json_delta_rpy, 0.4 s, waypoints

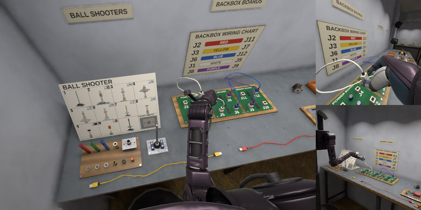R 504 -300 1017, 69 -5 -73, 21 -94 26, 5, tips 13 27 104, 13 51 105, 6 38 53, -9 36 47, -18 35 43. Base. Camera 122 -16 1525, 58 -11 -81, -19 -98 0

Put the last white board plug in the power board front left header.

{"arm": {"position": {"x": -8.0, "y": 26.3, "z": -39.8}, "rotation": {"roll": 7.4, "pitch": -12.3, "yaw": -7.5}, "grip": 0.00, "thumb": {"thumb_x": 3.1, "thumb_y": 21.9, "thumb_z": -8.9}, "index": {"index_x": 3.9, "index_y": -21.4, "index_z": -9.1}, "middle": {"middle_x": 0.0, "middle_y": 0.0, "middle_z": -0.1}, "ring": {"ring_x": -0.3, "ring_y": -0.6, "ring_z": -0.4}, "little": {"little_x": 0.3, "little_y": 0.0, "little_z": 0.0}}}
